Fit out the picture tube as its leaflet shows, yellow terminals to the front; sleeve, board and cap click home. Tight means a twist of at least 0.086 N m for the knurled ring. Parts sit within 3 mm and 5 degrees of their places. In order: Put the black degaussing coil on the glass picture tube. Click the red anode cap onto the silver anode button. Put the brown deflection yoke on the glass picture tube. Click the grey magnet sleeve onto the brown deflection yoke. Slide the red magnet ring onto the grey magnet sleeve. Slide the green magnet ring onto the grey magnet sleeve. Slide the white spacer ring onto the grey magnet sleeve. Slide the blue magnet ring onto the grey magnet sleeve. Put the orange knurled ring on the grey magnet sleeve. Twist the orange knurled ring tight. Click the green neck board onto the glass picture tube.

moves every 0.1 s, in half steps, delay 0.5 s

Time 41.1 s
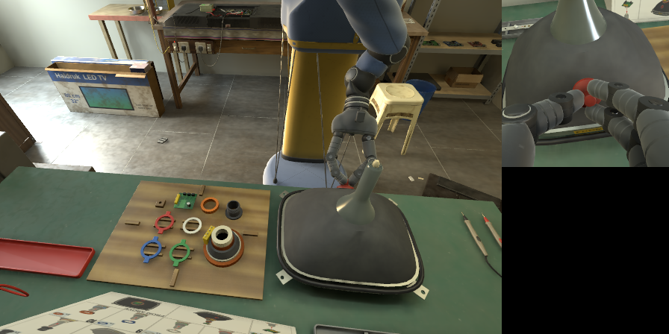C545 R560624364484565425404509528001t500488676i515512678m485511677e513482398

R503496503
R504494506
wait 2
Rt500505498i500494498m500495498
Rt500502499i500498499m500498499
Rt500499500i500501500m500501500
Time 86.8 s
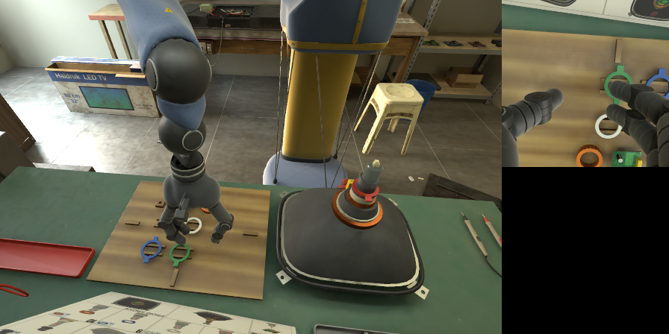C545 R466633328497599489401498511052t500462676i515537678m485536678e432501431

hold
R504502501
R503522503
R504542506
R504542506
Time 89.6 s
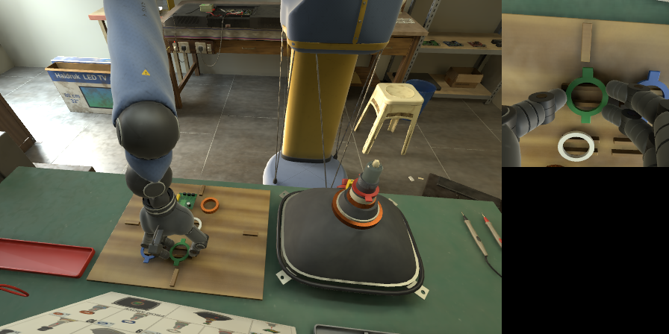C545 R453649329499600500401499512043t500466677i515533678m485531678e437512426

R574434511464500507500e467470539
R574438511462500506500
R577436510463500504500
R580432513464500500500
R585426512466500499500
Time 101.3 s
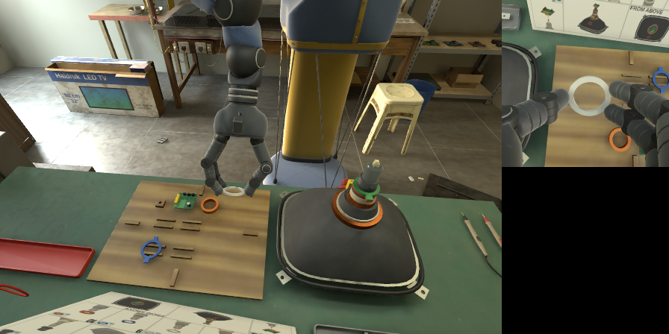C545 R492607345490584447401496513043t500470676i515536678m485534678e418492448

R591424487527500495500
R593432488528500497500
R599442488530500500500
R606456488528500499500
R611474486525500502500e617478432
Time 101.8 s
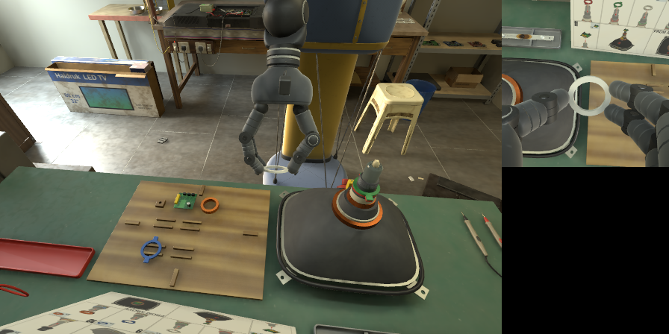C545 R514588342496586449401502511043t500470676i515536678m485534678e427481441

R608490487520500505500e619482438
R594508490513500505500e607474455
R570516495e580478471
R537510498502500501500e539492486
hold
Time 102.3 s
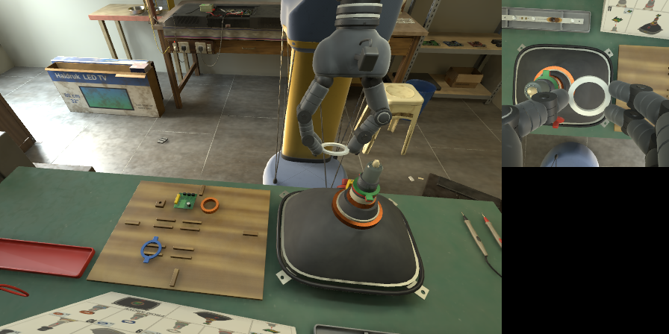C545 R539574339499596471401502512043t500470676i515536678m485534678e451469426

hold
hold
R504518501507500498500
R504536499518500498500
R503554497525500496500
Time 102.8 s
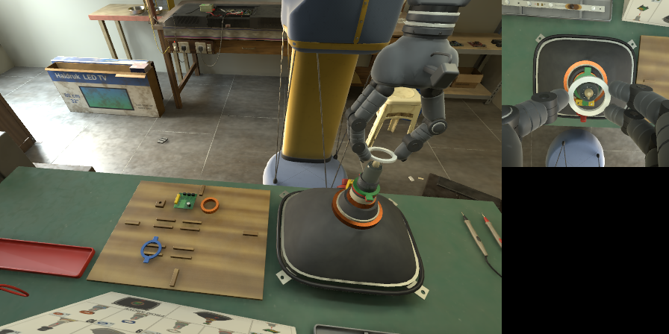C545 R557576336496598480401498512043t500470677i515536678m485534678e474463415

R501558496527500497500
R500554500520500498500
R501540503511500499500
R502532505
R503528503t500504499i500495499m500499500
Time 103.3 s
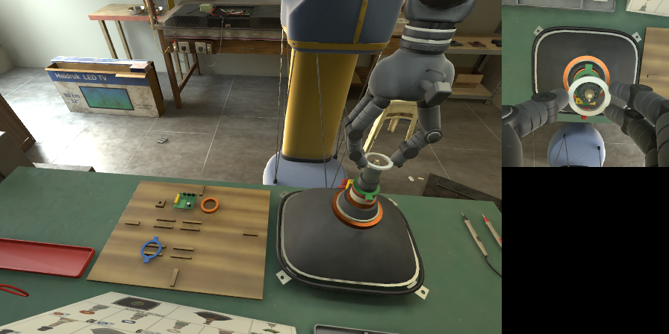C545 R557581336498599488401499512043t500470677i515536678m485534678e476466413

R503518503t500501500i500498500
R502506501t500499500i500501500m500501500
Rt500498500i500502500m500503500
Rt500497500i500503500m500504500
hold
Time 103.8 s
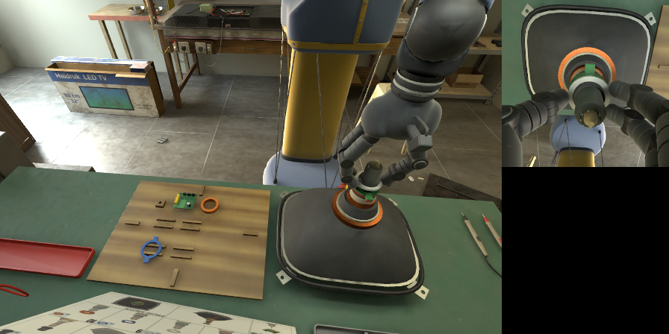C545 R557594336499600500401499512043t500470677i515536678m485534678e480475408

Rt500496500m500501500
Rt500496500i500499500m500499500
Ri500497500
hold
hold
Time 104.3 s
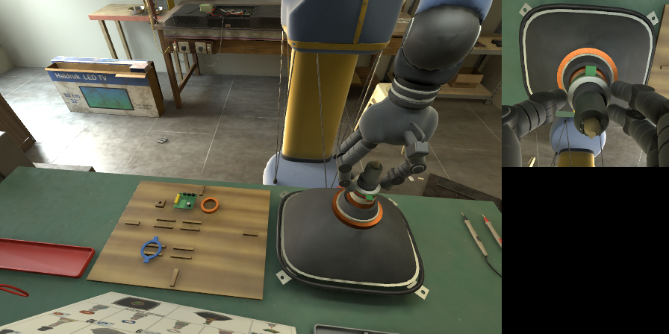C545 R557596336499600500401499512049t500467677i515539678m485537678e480477407

R503472503
R504450508
R504448531e488468515
R500462555e475462523
R468472555494500498500e445466536
R434484538486500497500
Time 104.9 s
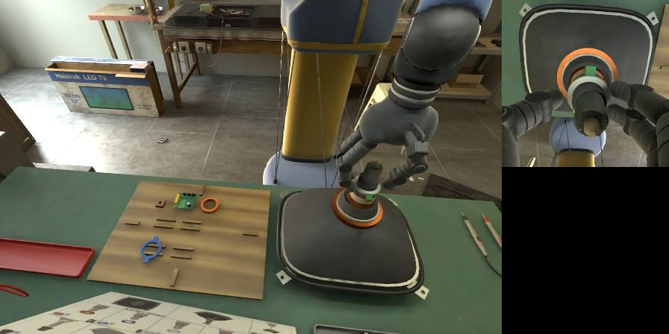C545 R557596336499600500401499512052t500462677i515537678m485537678e480477407

R407500517478500497500
R400514501471500498500
R403526494466500501500
R412530493463500502500e403528555
R415536494463500504500e410532553
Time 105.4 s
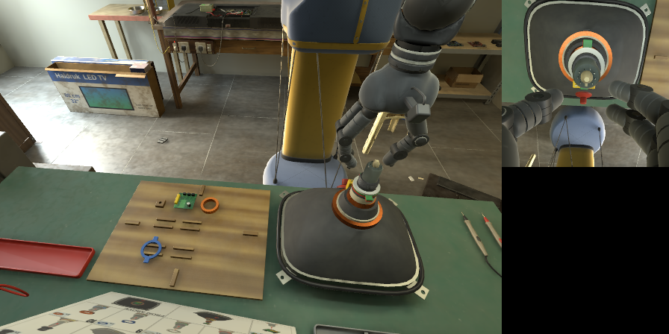C545 R554586344499600498401499512052t500462677i515536678m485536678e474467414

R415540494463500504500e414540553
R412546493464502507500
R410550492466502507500
R408552491471502509500
R406552491482502511500
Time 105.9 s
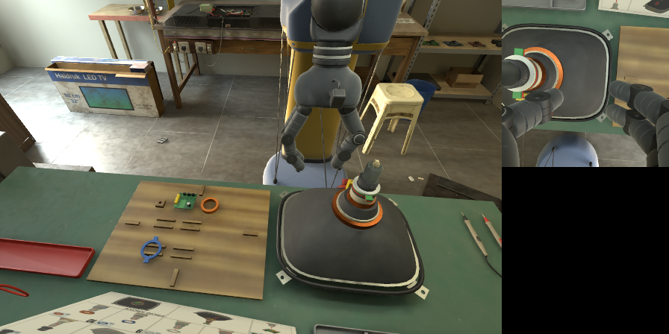C545 R529591344500596472401503511052t500462677i515536678m485536678e446471428

R408550489490502509500e450562535
R409550487497502508500e449572537
R407550489509502505500e457568532
R405548486520502503500e478544516
R408544485529502502500e496524499
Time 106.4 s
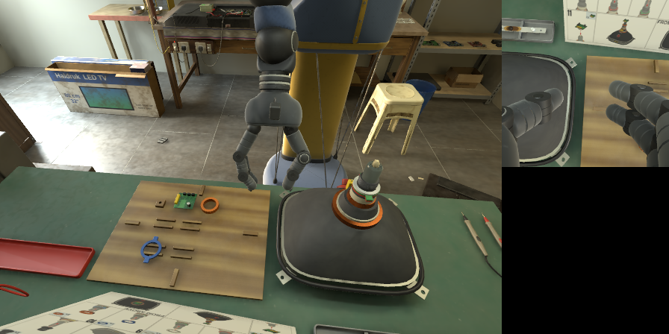C545 R505603341494583445401501511052t500462677i515536678m485536678e427482441

R412542484534502499500e509512486
R416540486537502496500
R418540486536502493500
R418540486536500493500
R416540486535500491500
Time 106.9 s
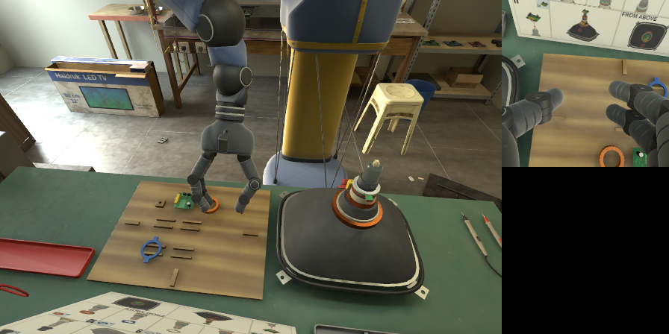C545 R480617338489585449401495513052t500462677i515536678m485536678e416496449

R412544484533500490500
R412546484528500493500
R426540487518500496500
R448528492509502499500
R473512499
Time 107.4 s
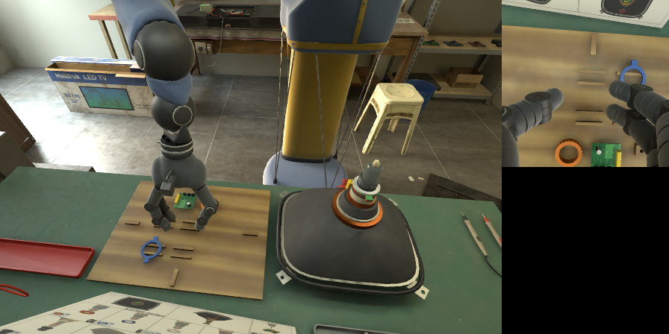C545 R457629335493597479401495512052t500462677i515536678m485536678e420500443

R491500501499500502500
R501496503
hold
R502500501
R500522500
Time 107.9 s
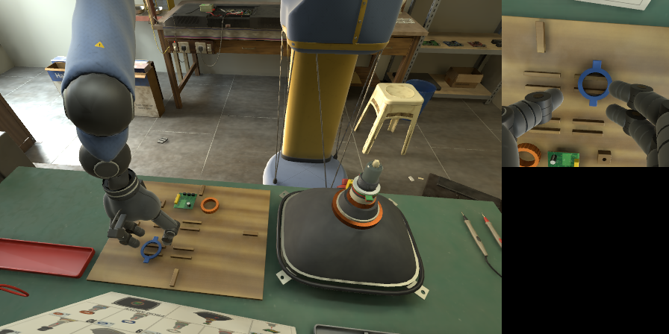C545 R436641331500600500401500511052t500462677i515536678m485536678e429508433

R499542502499500502500
R499544502
R502528501499500502500
hold
R501500503
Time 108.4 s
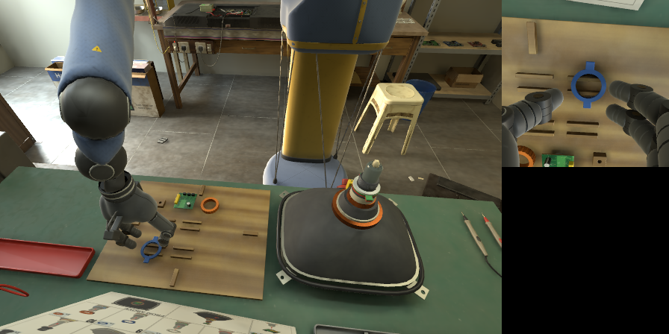C545 R435641331500600500401500511052t500462677i515536678m485536678e430508432

hold
R501498503t500504500i500496500m500497500
Rt500505500i500495500m500496500
Rt500505500i500495500m500496500
Rt500505500i500499500m500496500
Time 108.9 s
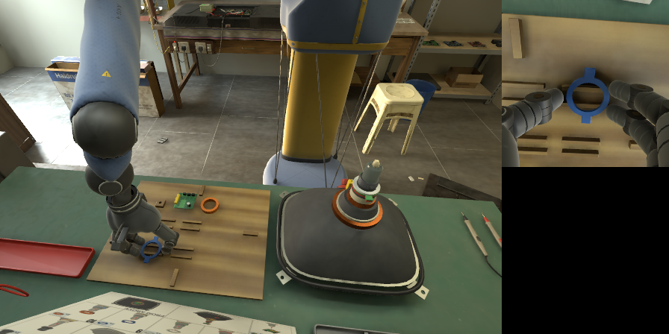C545 R435650331499600500401499511051t500463677i515537678m485536678e431514430

Rt500501499m500500501
Rt500504499i500497499m500498500
Rt500506498i500494499m500496499
hold
Rt500506499
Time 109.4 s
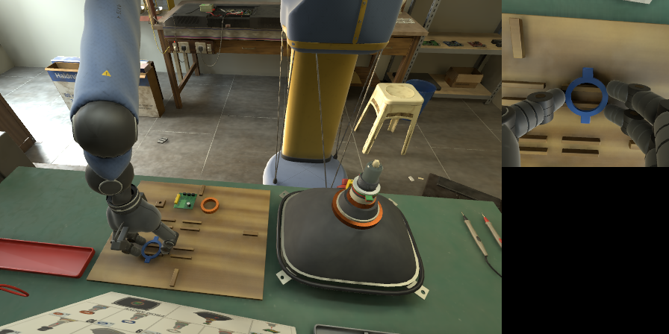C545 R435650331499600500401499511046t500465677i515534678m485533678e431514431

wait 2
R501486503
R504470501
R518442502495500502500
R539420505487500506500
R561414508476500509500e462444544
R574422511469500510500e456454553
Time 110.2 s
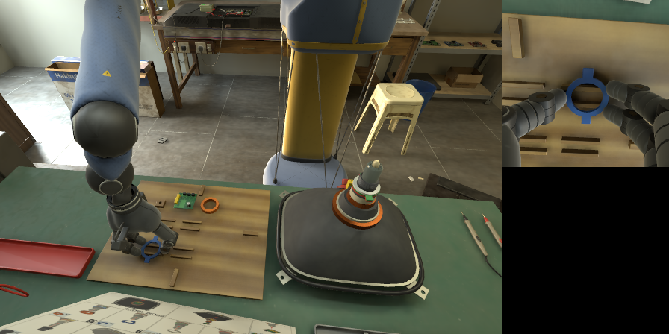C545 R435650331499600500401499511044t500467676i515533678m485532678e431514431

R583432512464500511500
R583440510463500508500
R584444508463500508500
R584442508464498507500
R590438510463498504500
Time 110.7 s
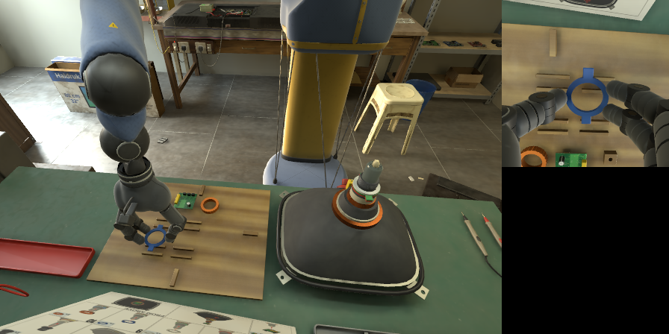C545 R443634332494599487401495512043t500467676i515533678m485532678e425503438

R593436511466498501500e491490514
R597434508475498500500e505482498
R597434506484498497500e515478486
R597434506492498493500e522476480
R595432506499498491500e527470476
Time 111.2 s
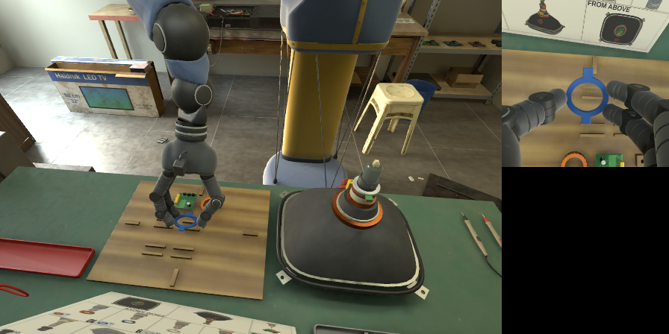C545 R465618333486589456401491514043t500467676i515533678m485532678e417497449

R594430505503496491500e533464473
R594430505507498492500
R595430506515498493500
R598430504524498491500
R601434501530498493500
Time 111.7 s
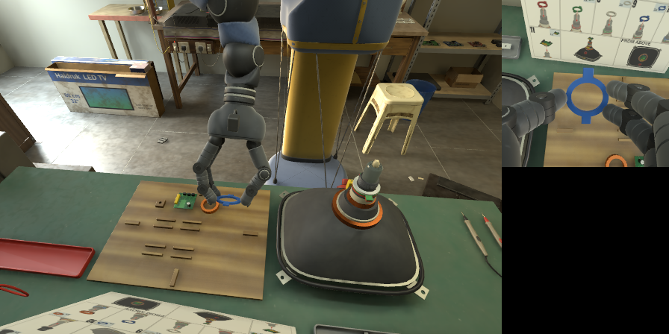C545 R490601334489580441401496514043t500467676i515533678m485532678e419491448

R603442502531500496500e591452440
R608452501532500498500e603456436
R613464503530500500500e610468432
R617480505527500503500e615482432
R614492506522500503500e620474440
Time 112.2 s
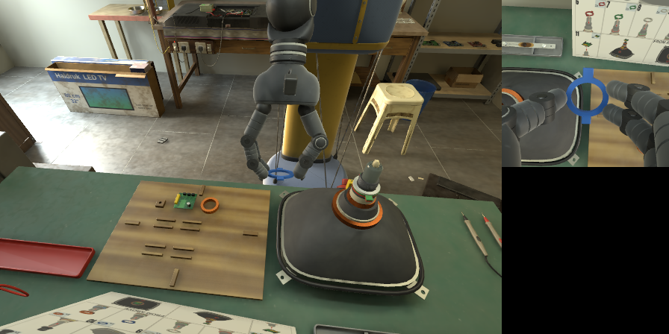C545 R515584335496587451401502512043t500467676i515533678m485532678e431479438

R597500506514502503500e606466458
R573500504506500502500e575478473
R539500505502500501500e537496485
hold
R502498501i500494498m500496499
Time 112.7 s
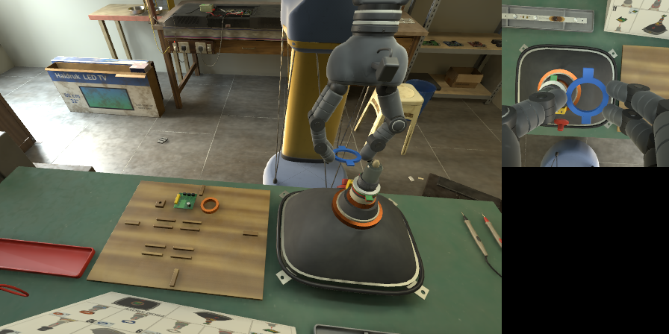C545 R543576336497597474401500512043t500467676i515533678m485532678e458468422

hold
hold
hold
R503496503
R503496503
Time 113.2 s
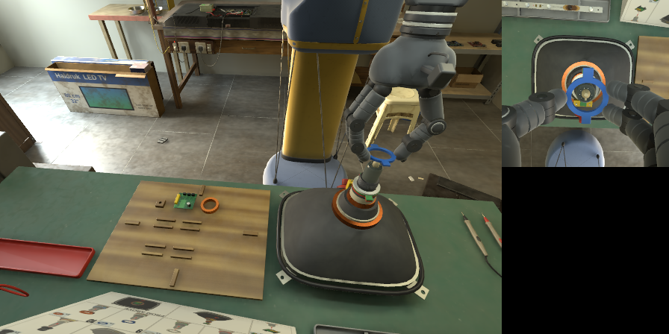C545 R556576336495598479401498513043t500467676i515533678m485532678e474463416

hold
hold
R502514501509500499500
R500532500518500498500
R499552497524500498500
R501556496527498497500
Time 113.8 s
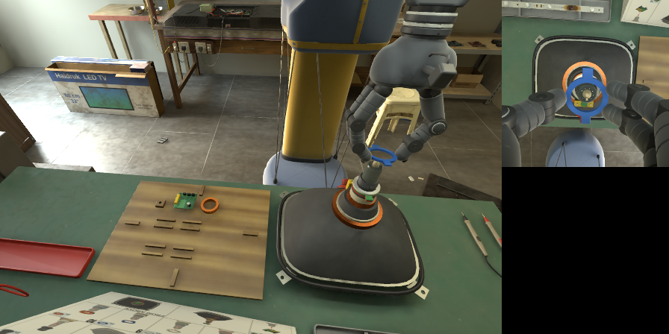C545 R556576336496598479401498513043t500466677i515533678m485531677e474463415

R503552499520498496500
R502538501511500498500
R501530504
R502526505t500504499i500496500m500498500
R503516503t500501500i500499500m500499500
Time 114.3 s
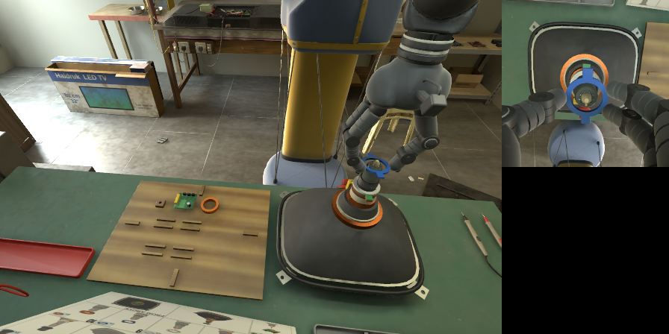C545 R556584336497600492401498512043t500466677i515533678m485531677e477468412

Rt500499500i500501500m500501500
Rt500498500i500502500m500503500
Rt500497500i500503500m500504500
hold
Rt500498500i500501500
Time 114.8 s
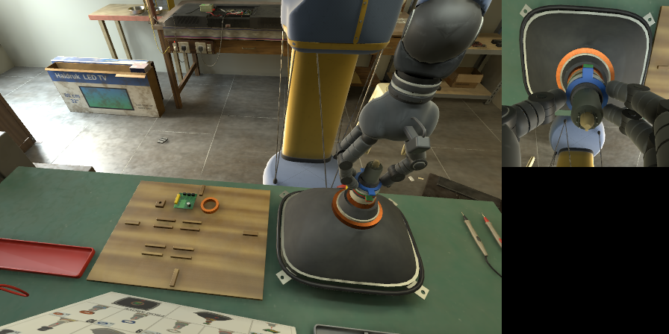C545 R556594336499600500401499512043t500466677i515533678m485531678e480476408

Rm500501500
hold
Rm500501500
hold
hold
hold
